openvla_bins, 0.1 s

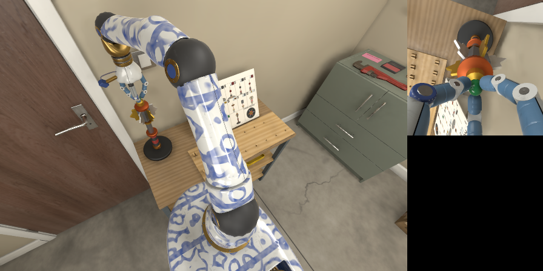R -257 -151 698, 0 58 81, -29 -78 56, 14, tips 0 -14 146, 14 7 147, -14 8 146. Base. Head -29 54. Camera 868, 0 -58 -81

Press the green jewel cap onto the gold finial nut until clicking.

130 123 122 128 128 128 29 128 126 128 129 129 128 127 129 128 128 128 128 128 128
